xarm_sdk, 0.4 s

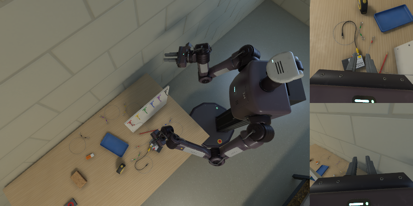R 557 -195 1294, 93 -16 -34, -17 -98 0, 22. L 634 274 926, 46 33 -83, 59 -81 0, 22. Base. Camera 604 356 2186, 1 -29 -96, -100 -2 -1
right.set_servo_cartesian([557.2, -194.9, 1294.4, 179.4, -70.0, -9.4])
right.set_gripper_position(171)
left.set_servo_cartesian([634.5, 274.1, 925.8, 179.7, -34.2, 36.0])
left.set_gripper_position(169)
base.move(0.0, 0.0, 0.0)

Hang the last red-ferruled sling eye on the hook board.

right.set_servo_cartesian([557.5, -194.8, 1294.3, 179.4, -70.0, -9.4])
left.set_servo_cartesian([680.6, 279.7, 899.2, 179.6, -35.3, 27.7])
base.move(-0.1, 0.1, 0.0)
